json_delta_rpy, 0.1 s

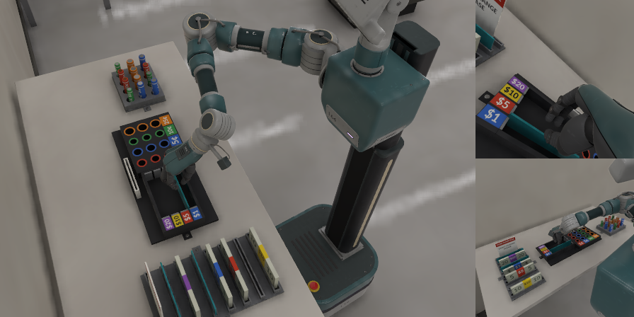R 526 -138 97, 7 -8 -99, 99 -13 8, 10, tips 15 35 124, 24 59 125, 6 59 124, -10 42 56, -22 42 51. Base. Camera 784 588 1179, -32 -52 -79, -86 51 1

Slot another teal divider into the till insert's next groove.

{"arm": {"position": {"x": 5.0, "y": 20.7, "z": 2.0}, "rotation": {"roll": 0.4, "pitch": 0.4, "yaw": 0.0}, "grip": 0.14, "middle": {"middle_x": 0.0, "middle_y": 1.2, "middle_z": 0.9}, "ring": {"ring_x": 0.0, "ring_y": 0.7, "ring_z": -1.6}, "little": {"little_x": -1.1, "little_y": 1.8, "little_z": 1.2}}}
